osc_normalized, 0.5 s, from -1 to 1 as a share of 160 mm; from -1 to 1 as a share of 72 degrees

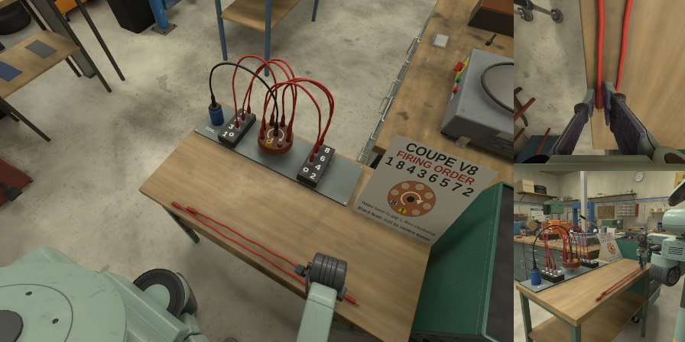R 470 -345 31, 0 -21 -98, 100 1 0, 14. Base. Camera 320 -214 851, 42 27 -86, 53 -85 -1

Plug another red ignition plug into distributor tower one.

[0.172, 0.218, 0.583, 0.119, -0.019, -0.240, 1.00, 0.000, 0.000, 0.000]
